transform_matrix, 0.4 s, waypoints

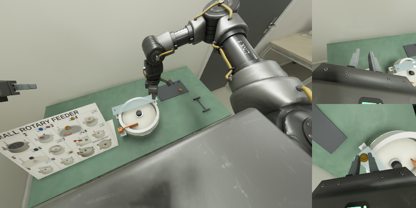R 486 -176 973, 0 0 -100, -89 46 0, 23. L 588 329 1169, 67 -28 -68, -39 -92 0, 27. Base. Camera 115 -29 1477, 51 -22 -83, -40 -92 0
right matrix: -0.464 -0.886 -0.001 0.486 -0.886 0.464 0.004 -0.176 -0.003 0.003 -1.000 0.973; gripper: 0.023
left matrix: 0.629 -0.386 0.675 0.588 -0.266 -0.922 -0.280 0.329 0.731 -0.004 -0.683 1.169; gripper: 0.027
base: 0.000 0.000 0.000

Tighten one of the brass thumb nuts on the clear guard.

right matrix: -0.975 -0.223 -0.001 0.486 -0.223 0.975 0.002 -0.177 0.001 0.002 -1.000 0.973; gripper: 0.000
left matrix: 0.629 -0.386 0.674 0.589 -0.266 -0.922 -0.280 0.329 0.730 -0.003 -0.683 1.168
